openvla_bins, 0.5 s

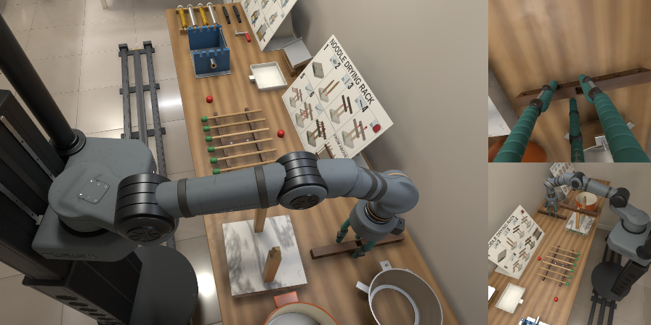R 308 231 919, -4 57 82, 75 -53 40, 54. Base. Camera 900, 3 -58 -82

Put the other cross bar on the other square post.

127 131 133 128 128 128 107 128 128 128
